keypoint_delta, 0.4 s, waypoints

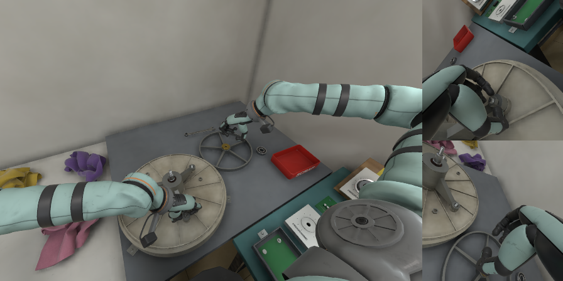R 88 369 413, 0 100 0, -90 0 43, 13, tips 14 22 91, 14 57 91, 5 37 62. L -52 495 203, -2 100 -1, -89 -2 -46, 11, tips 14 -22 90, 15 -56 92, 6 -36 62. Base. Head -30 38. Camera 560, 3 68 73, 100 -4 0

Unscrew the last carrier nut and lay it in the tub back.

R500500500504500498496500502t500500500i500500500m500500500 L501498501509501525499500477t501495500i500505500m500500500 B500500500 E499500
